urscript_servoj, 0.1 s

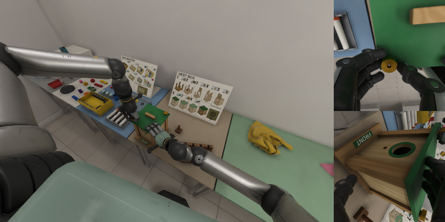R joints 35 17 -77 112 -14 -51 51, 419 206 143, 44 69 -57, 31 48 82, 109, tips 0 -64 145, 23 63 146, 0 63 147, -23 63 147. L joints 123 61 -133 118 -71 7 -149, 447 351 205, 0 1 -100, -37 -93 -1, 24, tips 0 21 145, 23 -14 146, 0 -21 148, -23 -15 145. Torso joints 805. Base. Head 20 48. Camera 126 27 730, 63 22 -75, 34 -94 0
servoj([0.6087, 0.3019, -1.3514, 1.9586, -0.2513, -0.8837, 0.8942]) # right
rq_move(34) # right
set_thumb([0.000, -0.064, 0.145]) # right
set_index([0.023, 0.063, 0.146]) # right
set_middle([0.000, 0.063, 0.147]) # right
set_ring([-0.023, 0.063, 0.147]) # right
servoj([2.1440, 1.0560, -2.3288, 2.0553, -1.2307, 0.1185, -2.6003]) # left
rq_move(206) # left
set_thumb([0.000, 0.021, 0.145]) # left
set_index([0.023, -0.014, 0.146]) # left
set_middle([0.000, -0.021, 0.148]) # left
set_ring([-0.023, -0.015, 0.145]) # left
set_torso([0.805])
set_base([0.000, 0.000, 0.0000])
set_head([0.3423, 0.8422])

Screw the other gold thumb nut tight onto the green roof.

servoj([0.6053, 0.2893, -1.3410, 1.9337, -0.3115, -0.9007, 0.9239]) # right
rq_move(64) # right
set_thumb([0.000, -0.064, 0.144]) # right
set_index([0.023, 0.049, 0.149]) # right
set_middle([0.000, 0.049, 0.149]) # right
set_ring([-0.023, 0.048, 0.149]) # right
servoj([2.1280, 1.0673, -2.3045, 2.0488, -1.2424, 0.1184, -2.0961]) # left
rq_move(191) # left
set_thumb([0.000, 0.026, 0.144]) # left
set_index([0.023, -0.021, 0.146]) # left
set_middle([0.000, -0.026, 0.147]) # left
set_ring([-0.023, -0.021, 0.145]) # left
